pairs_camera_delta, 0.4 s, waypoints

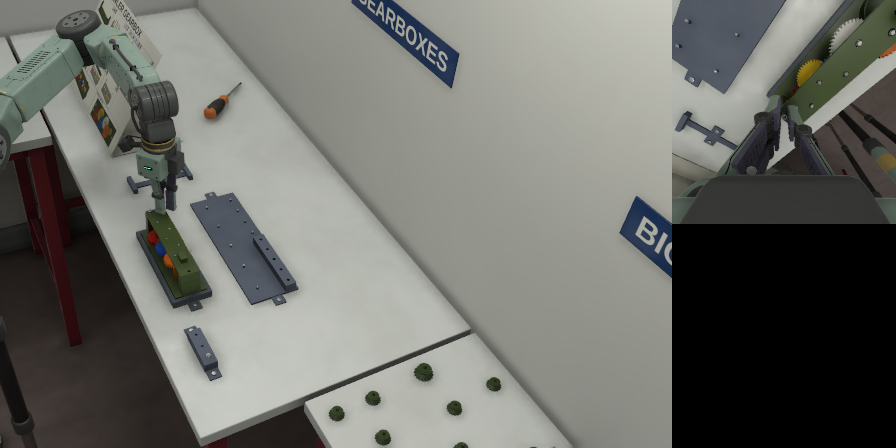R -355 -42 1560, -9 75 66, -34 60 -73, 8. Base. Camera 1921, 9 -75 -66

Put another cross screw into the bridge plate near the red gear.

position x=+0 y=+1 z=+0 rotation rx=-0.7 ry=+8.5 rz=+7.0 grip=+8 | base forward=+0 left=+0 turn_left=+0.0
